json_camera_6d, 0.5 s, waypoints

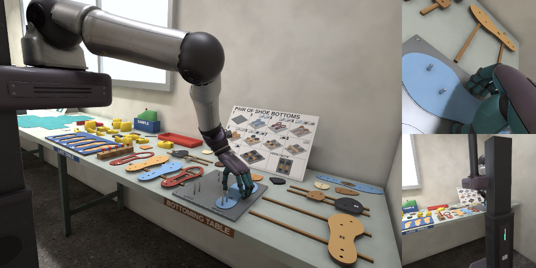R 120 193 774, -6 97 22, 84 17 -52, 63, tips 15 8 124, 21 87 126, 4 85 125, -13 85 121, -27 91 109. Base. Camera 378, 7 -97 -23
{"arm": {"position": [0.120, 0.193, 0.774], "rotation": [0.544, -0.150, 0.826, 0.837, 0.171, -0.520], "gripper": 0.063, "thumb": [0.015, 0.008, 0.124], "index": [0.021, 0.087, 0.126], "middle": [0.004, 0.085, 0.125], "ring": [-0.013, 0.085, 0.121], "little": [-0.027, 0.091, 0.109]}, "base": [0.000, 0.000, 0.000]}

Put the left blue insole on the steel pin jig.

{"arm": {"position": [0.109, 0.145, 0.772], "rotation": [0.544, -0.150, 0.826, 0.837, 0.170, -0.520], "gripper": 0.064, "thumb": [0.015, 0.007, 0.124], "index": [0.021, 0.086, 0.126], "middle": [0.004, 0.086, 0.125], "ring": [-0.013, 0.086, 0.122], "little": [-0.027, 0.089, 0.109]}, "base": [0.000, 0.000, 0.000]}
